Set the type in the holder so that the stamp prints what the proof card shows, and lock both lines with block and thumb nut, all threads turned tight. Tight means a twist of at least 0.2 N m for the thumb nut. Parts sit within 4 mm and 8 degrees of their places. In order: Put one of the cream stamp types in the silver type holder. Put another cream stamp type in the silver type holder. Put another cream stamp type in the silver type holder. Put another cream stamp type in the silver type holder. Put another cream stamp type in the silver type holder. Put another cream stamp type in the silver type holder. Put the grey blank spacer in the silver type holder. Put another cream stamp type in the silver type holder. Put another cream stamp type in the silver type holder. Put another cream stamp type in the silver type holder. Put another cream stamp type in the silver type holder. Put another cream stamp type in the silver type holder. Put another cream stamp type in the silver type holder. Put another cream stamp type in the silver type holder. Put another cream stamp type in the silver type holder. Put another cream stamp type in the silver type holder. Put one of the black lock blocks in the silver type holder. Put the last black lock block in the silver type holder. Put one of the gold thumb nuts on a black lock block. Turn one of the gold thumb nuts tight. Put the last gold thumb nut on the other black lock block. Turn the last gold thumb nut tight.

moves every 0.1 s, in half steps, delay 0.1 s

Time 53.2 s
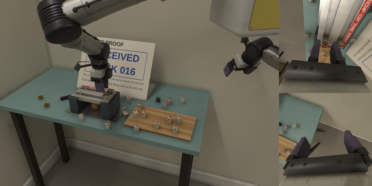C531 R611619492488582556598500520094e659590397 L460633477500600500525500597029e448541411

L594520439500428500500
L609546429500418500500
L612572427500414500500e538572460
L611590429500416498500
L603592434500422498500
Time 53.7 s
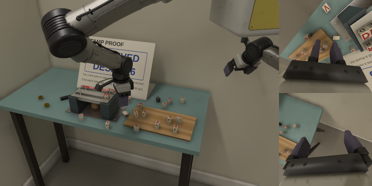C531 R611619492488582556598500520094e659590397 L486644461500600500461500592029e452548404

L575572450500440500500
L548546467500460500500
L520520485500480500500
hold
L500500500
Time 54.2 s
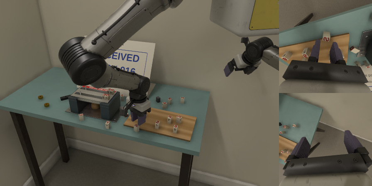C531 R611619492488582556598500520094e659590397 L500658451500600500429500570029e464564395

hold
L502502500
L502506500500506500500
L500514500500510500500
L500528500500508500500
L500536500500504500500
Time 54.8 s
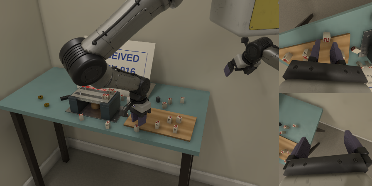C531 R611619492488582556598500520094e659590397 L500659451500600500431500572029e464564395

L502530500
L500516500500500500485
hold
hold
hold
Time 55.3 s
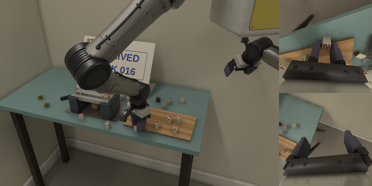C531 R611619492488582556598500520094e659590397 L500665451500600500432500574029e467568396

hold
hold
L500498500
L500484500500500500495
L498466500
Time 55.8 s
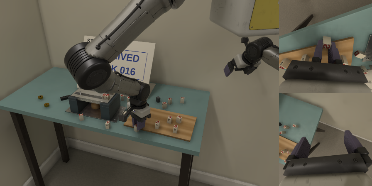C531 R611619492488582556598500520094e659590397 L500665451500600500432500573019e467568396

L491436505500490500500
L480412513500476500500
L456396529500446500500
L433390540498416500500
L415392553498394500500
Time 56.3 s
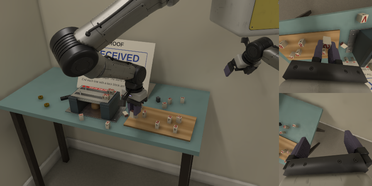C531 R611619492488582556598500520094e659590397 L494645455500600500415500553018e459557395

L408402558500384500500
L404428559500382500500
L405456557500382500500
L406480559500380500500
L410494558500382502500
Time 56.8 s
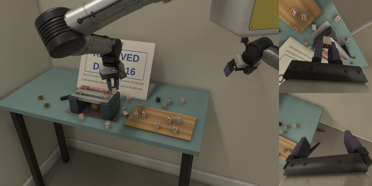C531 R611619492488582556598500520094e659590397 L471625469500600500410500456018e453545397

L417500553500394502500
L430502543500412502500
L452506527500442502500
L476516514500470502500
L493542505
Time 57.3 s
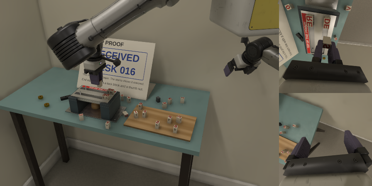C531 R611619492488582556598500520094e659590397 L453626480500600500466500406018e457556401

L498564502500498500500
L502562500
L502544500
L500522500
hold
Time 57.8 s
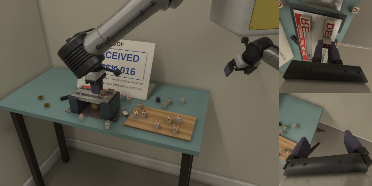C531 R611619492488582556598500520094e659590397 L453639480500600500468500405018e461563404

hold
hold
L500504500
L502510500
L504512499
L504508499
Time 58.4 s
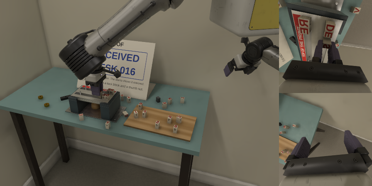C531 R611619492488582556598500520094e659590397 L453640480500600499468499405018e462564404

L502506500
L500506500
hold
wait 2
L502504500
L506506497
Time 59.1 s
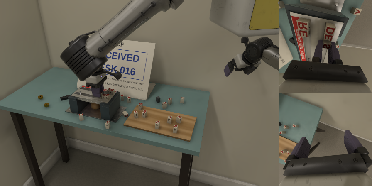C531 R611619492488582556598500520094e659590397 L454642480500600500468500405018e463565405

L506508497
L504506497500500500511
L500504500
hold
hold
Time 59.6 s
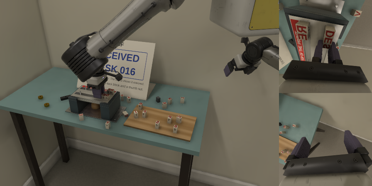C531 R611619492488582556598500520094e659590397 L454643480500600500468500405018e464566404

hold
hold
L500498500
L500486500
L500474500
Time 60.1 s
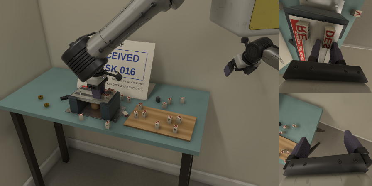C531 R611619492488582556598500520094e659590397 L454643480500600500468500405029e464566405

L500468500
L504474501500502498500
L525486504500508498500
L548494511500516500500
L584500518500528500500
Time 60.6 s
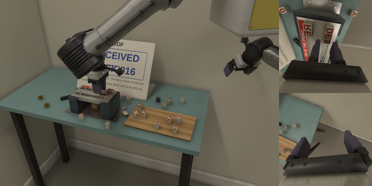C531 R611619492488582556598500520094e659590397 L457637480501600500464500407029e462563403

L611502524500538500500
L627502527500542500500
L632500529500544500500
L632502529500546500500
L634508529500546500500
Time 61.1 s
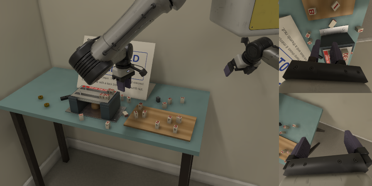C531 R611619492488582556598500520094e659590397 L487637487500600500435500424029e467571409

L632528529500544498500
L632552529500544498500
L627576527500544500500
L619586525502540500500
L591572517502530500500
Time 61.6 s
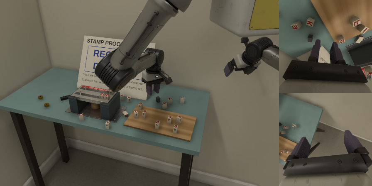C531 R611619492488582556598500520094e659590397 L520649494500600499410499456029e482584422

L556546512500520500500
L523520505500510500500
L507506503
hold
hold
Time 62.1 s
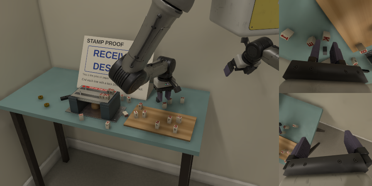C531 R611619492488582556598500520094e659590397 L531658496500600500405500467029e492590428

hold
hold
hold
L498500500
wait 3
L502506500500512500500
L502514502500520500500
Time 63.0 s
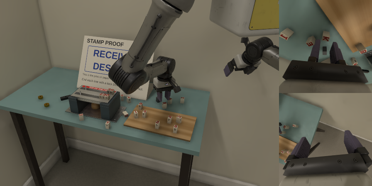C531 R611619492488582556598500520094e659590397 L530658496500600500406500467029e492590428

L502528502500518500500
L502536500
L502530498
L502514500500500500485
L500504502
